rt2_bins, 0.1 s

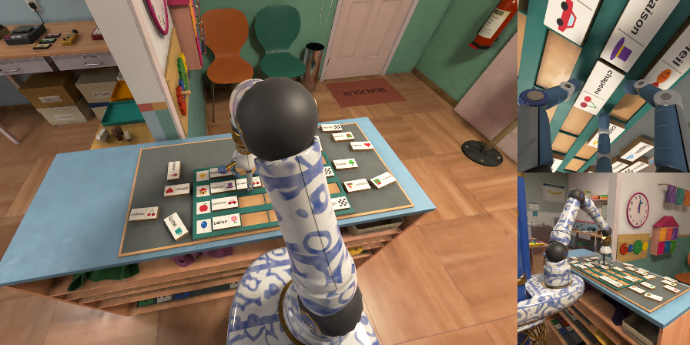R 476 92 44, 1 0 -100, 100 -1 1, 63, tips 0 -43 147, 33 19 146, -32 19 146. Base. Camera 14 138 663, 61 -11 -79, -18 -98 0

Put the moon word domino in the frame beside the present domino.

0 126 131 133 128 128 124 138 128 128 128 128 128 128 127 128 128 128 128 128
